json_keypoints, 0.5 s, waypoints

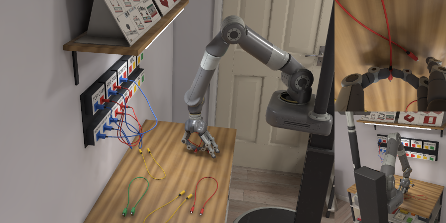R 486 137 804, -10 7 -99, -99 3 10, 3, tips 0 -13 156, 30 101 174, 0 13 159, -30 99 175. Base. Camera -7 1846 1852, 32 -85 -42, -93 -36 1
{"arm": {"points": [497.7, 128.6, 922.9, 497.2, 136.9, 802.6, 474.5, 137.5, 804.9], "thumb": [0.0, -13.0, 156.5], "index": [30.3, 100.9, 174.1], "middle": [0.0, 13.0, 159.4], "ring": [-30.3, 98.6, 175.1]}, "base": [0.0, 0.0, 0.000]}

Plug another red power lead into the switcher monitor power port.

{"arm": {"points": [504.7, 126.6, 986.7, 503.3, 140.3, 867.1, 483.5, 142.1, 869.2], "thumb": [0.0, 3.8, 145.7], "index": [30.3, 100.9, 174.0], "middle": [0.0, -14.6, 140.5], "ring": [-30.3, 98.1, 175.3]}, "base": [-0.1, 0.0, 0.000]}
